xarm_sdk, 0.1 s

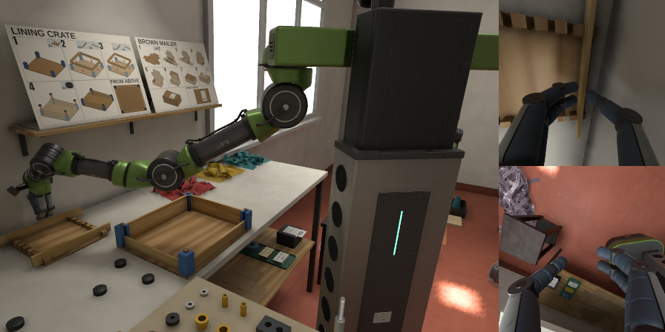R 377 -472 97, 8 -1 -100, -99 11 -8, 44, tips 0 -31 146, 12 30 146, -12 30 146. L 245 972 73, 14 17 -98, 61 76 22, 11, tips 0 15 145, 12 -13 146, -12 -13 147. Base. Camera -772 428 553, 94 -13 -31, -13 -99 2
right.set_servo_cartesian([376.7, -472.0, 97.3, -175.2, 0.0, -96.1])
right.set_gripper_position(294)
right.move_thumb(0.0, -30.9, 145.6)
right.move_index(11.5, 29.8, 146.4)
right.move_middle(-11.5, 29.8, 146.4)
left.set_servo_cartesian([245.0, 972.2, 73.0, 167.4, 0.2, 141.4])
left.set_gripper_position(74)
left.move_thumb(0.0, 14.7, 145.4)
left.move_index(11.5, -13.4, 146.2)
left.move_middle(-11.5, -13.5, 146.8)
base.move(0.0, 0.0, 0.0)

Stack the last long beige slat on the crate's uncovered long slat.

right.set_servo_cartesian([376.4, -472.0, 97.3, -175.2, 0.0, -96.1])
right.set_gripper_position(297)
right.move_thumb(0.0, -31.1, 145.9)
right.move_index(11.5, 30.4, 146.9)
right.move_middle(-11.5, 30.4, 146.9)
left.set_servo_cartesian([251.9, 979.3, 72.7, 167.1, 0.1, 141.5])
left.move_thumb(0.0, 14.2, 144.8)
left.move_index(11.5, -12.6, 146.0)
left.move_middle(-11.5, -13.4, 146.9)
base.move(-0.1, 0.1, 0.0)
